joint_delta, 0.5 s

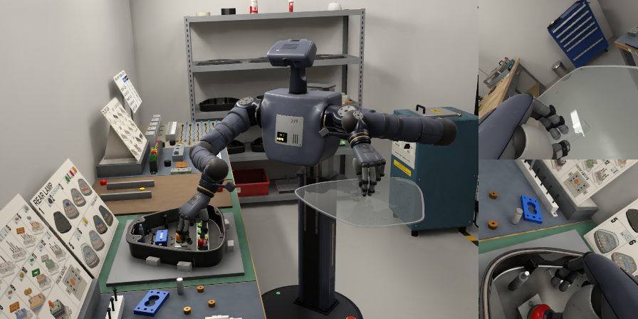R joints 71 3 -69 63 29 -85 71, 680 2 74, -1 1 -100, 95 -30 -1, 33, tips 15 23 124, 24 71 125, 6 71 125, -10 40 66, -22 39 59. L joints 62 90 -48 133 52 -97 82, 427 446 233, 13 14 -98, -68 -71 -19, 7, tips 16 -36 124, 24 -58 125, 7 -58 126, -10 -43 56, -22 -42 51. Torso joints 703. Base. Camera 1667 956 734, -76 -59 -29, -60 80 -4

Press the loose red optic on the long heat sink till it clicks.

R484513493567484462534502t501499500i500500500m500500500r500500500l500500500 L502496502499500495498493t502480492i498510496m499511494r500500500l501501501 B500500500
